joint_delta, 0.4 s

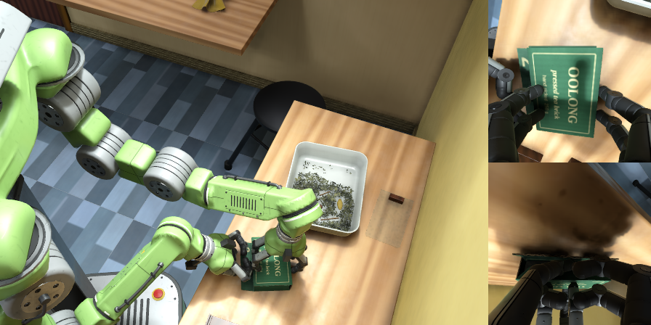R joints -35 -37 47 106 134 94 88, 452 -30 800, 65 8 -76, -13 99 0, 0, tips 1 -1 148, 18 11 109, -18 11 108, -18 -11 108. L joints -27 20 58 27 124 147 -35, 521 -43 822, -15 1 -99, 99 -6 -15, 71, tips 19 44 147, 18 -42 147, -18 -43 146, -18 45 147. Torso joints 601. Base. Camera 410 -546 1907, 4 60 -80, 100 -8 0

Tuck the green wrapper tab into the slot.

R464463504539468518523501t498496501i500500500m500500500r500500500 L513593444415503533475498t499497500i500499499m500501500r500494500 B500500500
